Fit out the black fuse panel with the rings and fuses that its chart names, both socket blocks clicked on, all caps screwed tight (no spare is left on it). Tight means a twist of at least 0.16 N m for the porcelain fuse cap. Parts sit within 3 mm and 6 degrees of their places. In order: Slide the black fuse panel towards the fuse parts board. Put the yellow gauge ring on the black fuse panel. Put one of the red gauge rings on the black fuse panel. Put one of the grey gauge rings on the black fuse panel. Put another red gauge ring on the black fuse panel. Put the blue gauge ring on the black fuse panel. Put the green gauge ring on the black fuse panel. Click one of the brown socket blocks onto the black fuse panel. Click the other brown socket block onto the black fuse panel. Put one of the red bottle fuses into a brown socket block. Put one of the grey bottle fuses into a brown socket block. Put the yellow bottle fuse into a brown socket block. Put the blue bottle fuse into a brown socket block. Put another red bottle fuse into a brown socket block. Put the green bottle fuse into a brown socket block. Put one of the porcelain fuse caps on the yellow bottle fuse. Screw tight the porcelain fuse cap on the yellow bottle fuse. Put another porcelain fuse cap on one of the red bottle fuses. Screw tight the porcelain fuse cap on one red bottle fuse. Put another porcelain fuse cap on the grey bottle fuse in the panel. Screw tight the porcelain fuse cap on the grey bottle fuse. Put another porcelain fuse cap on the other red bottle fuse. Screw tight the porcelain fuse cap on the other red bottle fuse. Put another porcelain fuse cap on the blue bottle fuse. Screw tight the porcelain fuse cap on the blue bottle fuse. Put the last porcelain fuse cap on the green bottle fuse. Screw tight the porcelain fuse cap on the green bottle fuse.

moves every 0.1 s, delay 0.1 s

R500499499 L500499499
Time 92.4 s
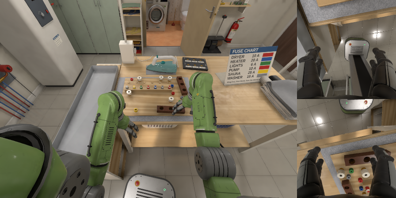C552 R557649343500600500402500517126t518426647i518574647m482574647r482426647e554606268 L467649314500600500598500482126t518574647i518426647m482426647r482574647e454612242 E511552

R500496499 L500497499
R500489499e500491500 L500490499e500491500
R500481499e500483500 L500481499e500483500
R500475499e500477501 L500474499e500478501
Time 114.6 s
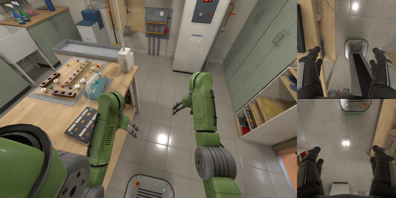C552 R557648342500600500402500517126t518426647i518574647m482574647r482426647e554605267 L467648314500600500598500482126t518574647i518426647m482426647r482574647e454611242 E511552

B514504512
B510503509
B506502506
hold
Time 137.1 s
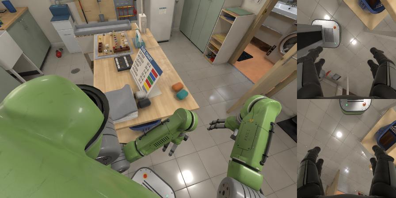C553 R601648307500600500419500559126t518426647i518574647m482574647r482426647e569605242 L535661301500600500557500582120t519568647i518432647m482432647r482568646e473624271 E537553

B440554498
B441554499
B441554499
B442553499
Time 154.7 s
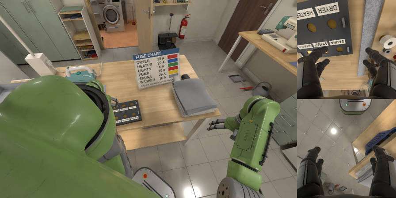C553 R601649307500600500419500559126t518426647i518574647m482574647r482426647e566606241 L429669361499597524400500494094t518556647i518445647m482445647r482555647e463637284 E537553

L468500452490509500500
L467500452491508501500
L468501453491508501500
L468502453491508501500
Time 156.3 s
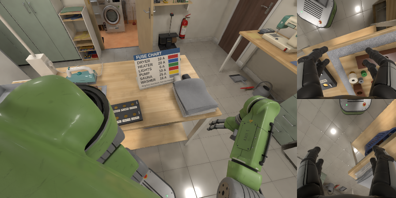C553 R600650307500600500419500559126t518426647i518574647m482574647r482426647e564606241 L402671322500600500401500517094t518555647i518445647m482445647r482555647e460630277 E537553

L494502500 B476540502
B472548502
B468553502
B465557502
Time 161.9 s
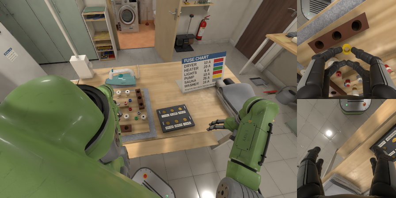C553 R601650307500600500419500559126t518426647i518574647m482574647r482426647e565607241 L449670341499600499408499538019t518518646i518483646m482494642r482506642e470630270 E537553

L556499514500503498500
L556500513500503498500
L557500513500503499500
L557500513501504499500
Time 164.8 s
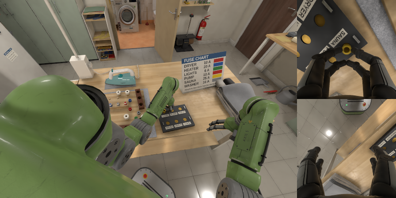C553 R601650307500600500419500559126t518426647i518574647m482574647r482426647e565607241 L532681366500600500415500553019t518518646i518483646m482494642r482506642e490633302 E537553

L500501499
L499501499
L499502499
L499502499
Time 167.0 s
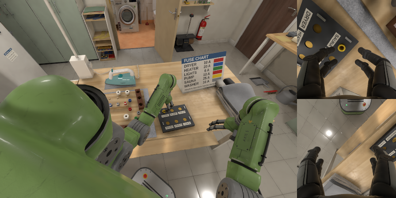C553 R601650307500600500419500559126t518426647i518574647m482574647r482426647e565607241 L525672366502600502426500567055t518535646i518464646m482467646r482532646e487631300 E537553

L442492500502535497500r500501500
L441496500502535497500
L441499500501535497500
L442500501501535497500
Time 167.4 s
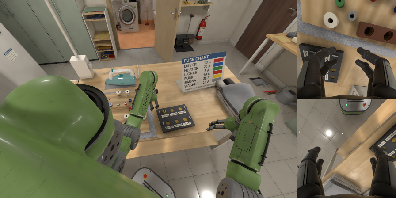C553 R601650307500600500419500559126t518426647i518574647m482574647r482426647e565607241 L503667366508600503465500594051t518534646i518466646m482467646r482533646e477630295 E537553

L443501500500534497500
L444502500500532498500
L453504500500526498500
L465506500500519499500
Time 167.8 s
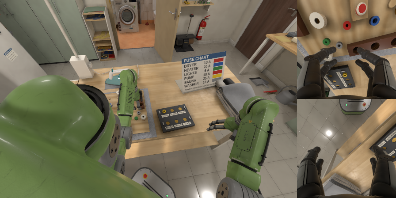C553 R601650307500600500419500559126t518426647i518574647m482574647r482426647e565607241 L480668366514599498512500599051t518534646i518466646m482467646r482533646e470627293 E537553

L481504500500510500500
L494501499
hold
hold
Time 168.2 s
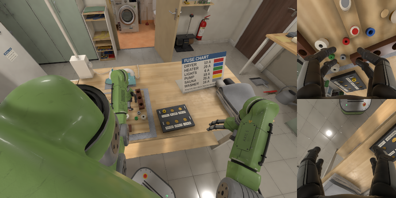C553 R601650307500600500419500559126t518426647i518574647m482574647r482426647e566607241 L470670367515599495529500596051t518534646i518466646m482467646r482533646e468625294 E537553

hold
hold
hold
hold
L499510498t500495500i500505500m500505500r500495500
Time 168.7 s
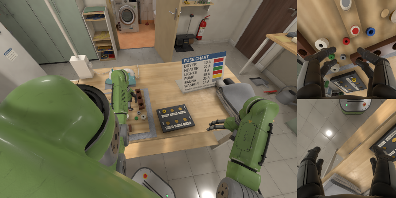C553 R601650307500600500419500559126t518426647i518574647m482574647r482426647e565607241 L470670366514599495529500596051t518534646i518466646m482467646r482533646e468625294 E537553

L498520497
L498526497t500495500i500505500m500505500r500495500
L500524499
L500519499t500494498i500509498m500508498r500491498
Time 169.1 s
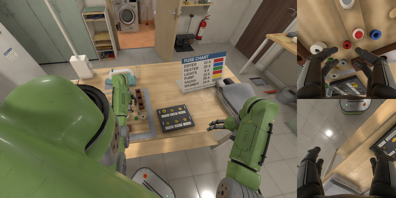C553 R601650307500600500419500559126t518426647i518574647m482574647r482426647e565607241 L470678366514599495529501596041t518528647i518471646m482472646r482528646e467628293 E537553

L500513499t500498500i500502500m500502500r500498500
Lt500501501m500499501r500501501
Li500497501m500497501
hold
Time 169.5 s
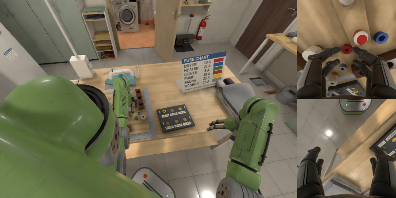C553 R601650307500600500419500559126t518426647i518574647m482574647r482426647e565607241 L470683366514599495529500596036t518527647i518474646m482474646r482526647e468631293 E537553

hold
Lt500494500i500505500m500506500r500494500
Lt500488500i500511500m500511500r500489500
Lt500496499i500505499m500505499r500494499
Lt500498500i500501500m500501500r500498500
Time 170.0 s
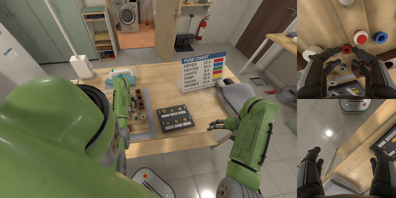C553 R601650307500600500419500559126t518426647i518574647m482574647r482426647e565607241 L470683366514599495529500596023t518519647i518480647m482480647r482520647e468631293 E537553

Lt500497500i500504500m500504500r500497500
Lt500496499i500505499m500505499r500495499
Lt500492497i500511496m500511496r500488496
Lt500488495i500516494m500515494r500484493
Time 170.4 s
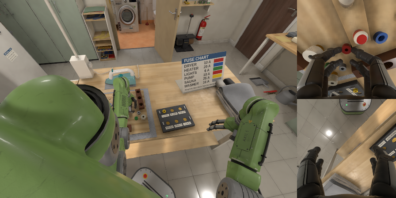C553 R601650307500600500419500559126t518426647i518574647m482574647r482426647e565607241 L470683366514599495529500596020t518518647i518481646m482484646r482516646e468631293 E537553

L500494499
L500483499500498500500t500488496i500516494r500492497
L509475499500494500500
L524474498500490500500
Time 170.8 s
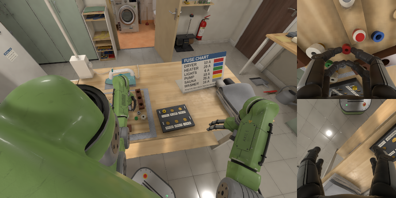C553 R601650307500600500419500559126t518426647i518574647m482574647r482426647e565607241 L470680366514599496528500596018t518516646i518482646m482493642r482506642e468630293 E537553

L540481498500487500500
L551490499500484500500t500490496i500515495m500504499r500496499
L555497500500483499500i500514495m500503499r500497499
L557499500500483499500
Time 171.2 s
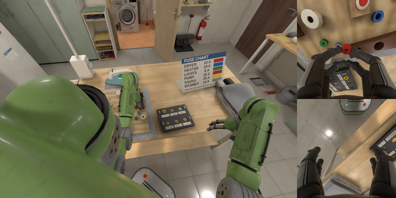C553 R601650307500600500419500559126t518426647i518574647m482574647r482426647e565607241 L487672367514599499508500600018t518516646i518482646m482493643r482506643e471629293 E537553

L556500499500483499500t500491497i500513496m500502499r500498499
L556499499500482499500t500492497i500512496r500499499
L556499499500482499500
L556499500500482499500m500501500r500499500
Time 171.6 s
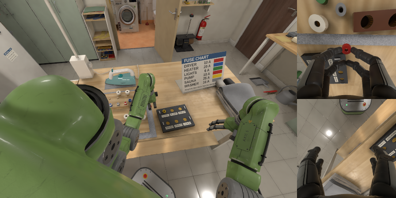C553 R601650307500600500419500559126t518426647i518574647m482574647r482426647e565607241 L510672367514599503483500598019t518517646i518482646m482493643r482506643e477632294 E537553

L556499500500482499500r500499500
L556499500500483499500
L556500500501484500500i500511496
L555503500501484500500
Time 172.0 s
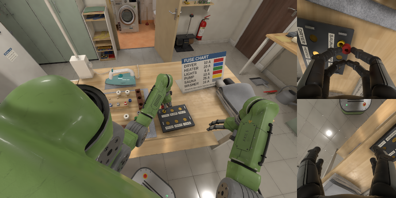C553 R601650307500600500419500559126t518426647i518574647m482574647r482426647e565607241 L533672368513599506459500591019t518517646i518482646m482492643r482506643e486632299 E537553

L544510499501486499500
L525519499500489499500
L508520499500493499500t500493498i500511497m500501500r500499500
L500511500
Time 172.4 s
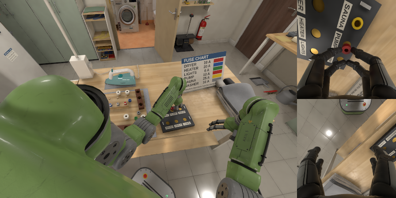C553 R601650307500600500419500559126t518426647i518574647m482574647r482426647e564607241 L548678368511599508443500582019t518517646i518482646m482492643r482507643e494630303 E537553

Li500510497m500500499r500500499
Lt500493497i500509497m500499500r500501500
L499500499t500494498i500508498m500498501r500502501
Lt500495498m500498501r500502501
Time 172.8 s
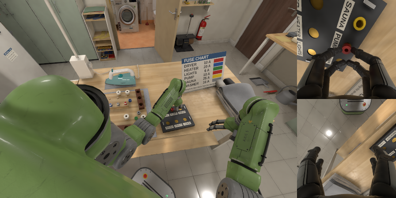C553 R601650307500600500419500559126t518426647i518574647m482574647r482426647e565607241 L548680368512599509442500582019t518517647i518482646m482492643r482507643e495631302 E537553

Lt500494498i500509497m500499500r500501500
L499500500
hold
Li500510497m500501500r500499500
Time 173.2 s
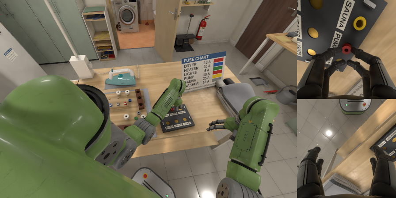C553 R601650307500600500419500559126t518426647i518574647m482574647r482426647e565607241 L548680368512599509442500582019t518517647i518482647m482490644r482508644e494631302 E537553

Lt500493497i500511496m500502499r500498499
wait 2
L500500499t500492497i500511496m500502500r500498500
L500501500t500490497i500513495m500504499r500496499
L499501500i500514495
L499502500
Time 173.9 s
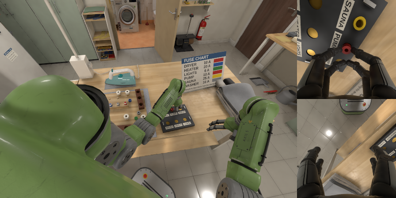C553 R601650307500600500419500559126t518426647i518574647m482574647r482426647e565607241 L548680368512599509442500582018t518517646i518482646m482492643r482506643e494631302 E537553

L499502499t500492497i500512496m500501500r500499500
L500502499t500494497i500509497m500499500r500501500
L500502499t500495498i500508498m500497501r500503501
L499502499t500495498i500506498m500497501r500503501
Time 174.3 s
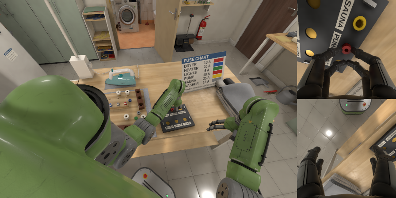C553 R601650307500600500419500559126t518426647i518574647m482574647r482426647e565607241 L548681369512599509442500582019t518517647i518482646m482492643r482507643e494632302 E537553

Lt500493498i500509497m500499500r500501500
Lt500492497i500511496m500503499r500497499
Lt500491497i500512495m500504498r500496498
R499499499
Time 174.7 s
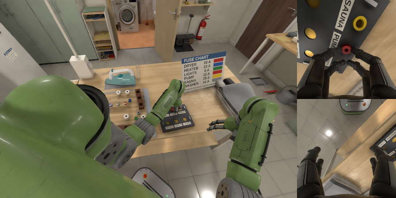C553 R601650307500600500419500559126t518426647i518574647m482574647r482426647e565607241 L548682369512599509442500582019t518517646i518482646m482492643r482507643e494632302 E537553

Lt500494498i500509497m500501499r500499499
Lt500498499i500503499m500500501r500500501
L500501499t500501500i500499500m500499501r500501501
Lt500502500i500499500m500498500r500502500
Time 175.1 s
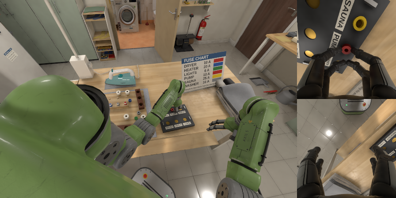C553 R601650307500600500419500559126t518426647i518574647m482574647r482426647e565607241 L548682369512599509442500582020t518517646i518481646m482492643r482507643e494632302 E537553

Lt500502500i500498500m500497500r500503500
L499500499t500503500i500498500m500497500r500504500
Lt500507500i500494500m500492501r500509501
Lt500514500i500487500m500484502r500517502
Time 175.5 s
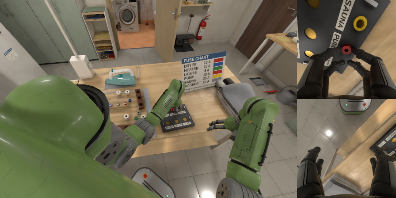C553 R601650307500600500419500559126t518426647i518574647m482574647r482426647e565607241 L548682369512599509442500582023t518519646i518480646m482489644r482510643e494632303 E537553

L499498499t500519500i500480500m500481502r500520502
L497489499500499500500t500517500i500481500m500485502r500516502
L493480498501498499500t500506500i500489500m500491501
L478476495501494499500t500497501i500502501
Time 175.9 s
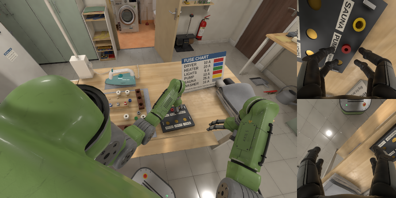C553 R601650307500600500419500559126t518426647i518574647m482574647r482426647e565607241 L547680368512599509441500581062t518539646i518461646m482470646r482531646e494632302 E537553

L460479490500490499500t500494501i500507501
L449484488500487499500r500501500
L445490488500486500500m500499500
L445494488501486500500
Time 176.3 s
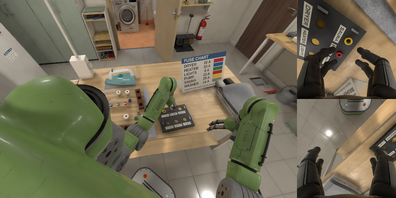C553 R601650307500600500419500559126t518426647i518574647m482574647r482426647e565607241 L531672365513598512430500572052t518534647i518466647m482467646r482533646e486634296 E537553

L445496489501486500500
L445498489500485500500
L444498489500484500500
L444499490501484500500
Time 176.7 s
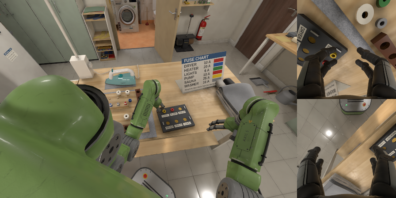C553 R601650307500600500419500559126t518426647i518574647m482574647r482426647e565607241 L509670360511598515417501556051t518533647i518466647m482467646r482533646e476637286 E537553

L444500492501484500500
L444500493501483501500
L444500495501483501500
L444500496501483501500
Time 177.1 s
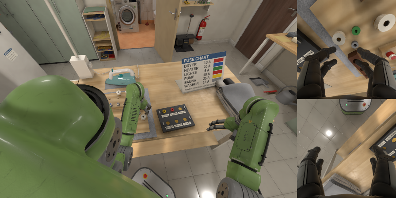C553 R601650307500600500419500559126t518426647i518574647m482574647r482426647e565607241 L487670357508598519407500536051t518533647i518466647m482467646r482533646e471639276 E537553

L443500496501483500500
L443500495501483501500
L443500495501483501500
L444500493501483501500
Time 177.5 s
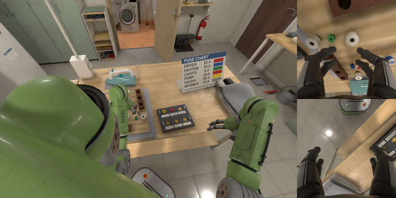C553 R601650307500600500419500559126t518426647i518574647m482574647r482426647e565607241 L464670356504597522401501513051t518533647i518466647m482467646r482533646e469639271 E537553

L444500490502483501500
L445500486502483501500
L446500483501483501500
L447500479501483501500
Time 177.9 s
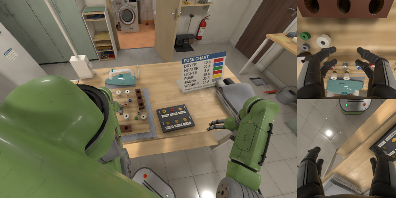C553 R601650307500600500419500559126t518426647i518574647m482574647r482426647e565607241 L441670351498597525401501490051t518533647i518466647m482467646r482533646e470639270 E537553

L448500477501483502500
L448500477501483502500
L447500479501484502500
L446500481501484501500
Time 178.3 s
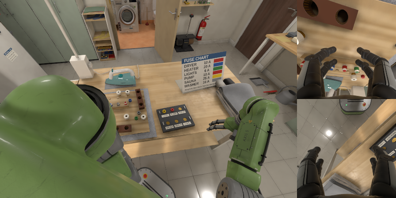C553 R601650307500600500419500559126t518426647i518574647m482574647r482426647e565607241 L420670342492596525406501467051t518533647i518466647m482467646r482533646e469640270 E537553

L446500484501484501500
L445500486501485502500
L444501486500485502500
L444502487500486502500
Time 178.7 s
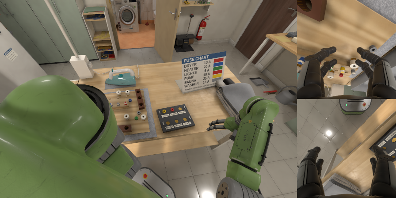C553 R601650307500600500419500559126t518426647i518574647m482574647r482426647e566607241 L399671336486596524415501448051t518533647i518466647m482467646r482533646e464640275 E537553

L446502488501486502500
L455504490501489501500
L466505491500491501500
L481503495
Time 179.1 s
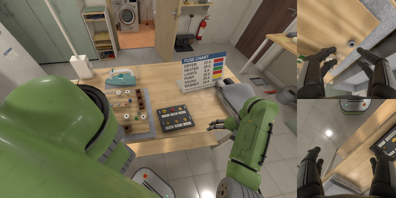C553 R601650307500600500419500559126t518426647i518574647m482574647r482426647e566607241 L379672332481596522425501434051t518533647i518466647m482467646r482533646e454639280 E537553

hold
L500499498
hold
hold
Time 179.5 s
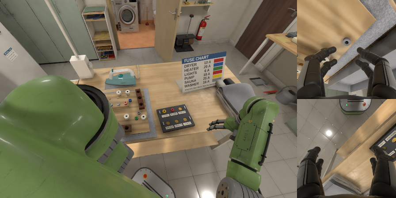C553 R601650307500600500419500559126t518426647i518574647m482574647r482426647e566607241 L376673331480596521427500432051t518533647i518466647m482467646r482533646e451638281 E537553

hold
L499512499501500500500t500494500i500506500m500505501r500495501
L499524500t500488500i500512500m500511501r500489501
L500525499t500487500i500512500m500512500r500488500
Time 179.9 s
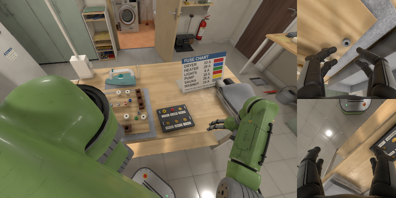C553 R601650307500600500419500559126t518426647i518574647m482574647r482426647e566607241 L375676331480596522427500432045t518530647i518469647m482469647r482531647e451639281 E537553

L500515499t500488500i500513500m500513500r500487500
L500506499t500496499i500505499m500506499r500494499
L500502499t500493497i500511496m500511496r500489496
Lt500489496i500516494m500515494r500485494
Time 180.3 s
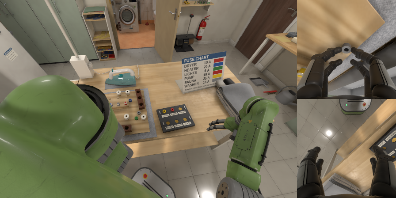C553 R601650307500600500419500559126t518426647i518574647m482574647r482426647e566607241 L375682331480595522427500432021t518518647i518481647m482482646r482518647e453640280 E537553

Lt500488495i500516494m500515494r500485494
L500499498t500489496m500509497r500491497
L501497498t500489496
L504489499
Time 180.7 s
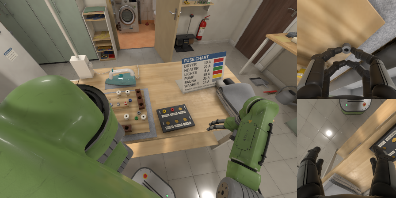C553 R601650307500600500419500559126t518426647i518574647m482574647r482426647e566607241 L375682331480595522427500432018t518516646i518482646m482494642r482506642e453640280 E537553

L509480501500499500500
L524476504
L540477508500499500500
L550482510500498500500
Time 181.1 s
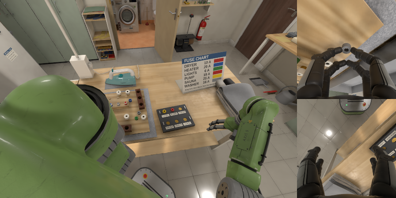C553 R601650307500600500419500559126t518426647i518574647m482574647r482426647e566607241 L382675332479595522427500431018t518516646i518482646m482494642r482506642e455640279 E537553

L553487512500498500500
L554492514500498499500
L553495517500498499500
L552497519500498499500
